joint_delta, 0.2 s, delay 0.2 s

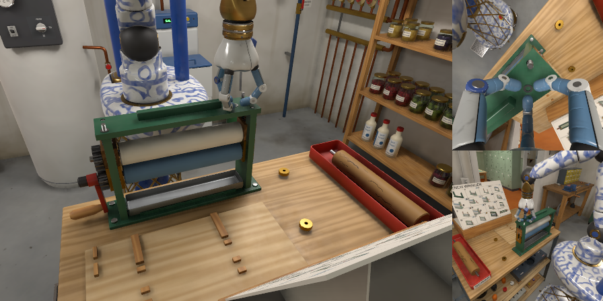R joints 10 13 34 111 -9 58 15, 426 138 236, 0 0 -100, 97 24 0, 23, tips 0 -20 132, 17 9 132, -17 10 132. Torso joints 584. Base. Camera 987 -125 519, -77 34 -54, 39 92 2

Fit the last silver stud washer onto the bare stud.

R499502500501499498501490t500505501i496498501m504498501 B500500500
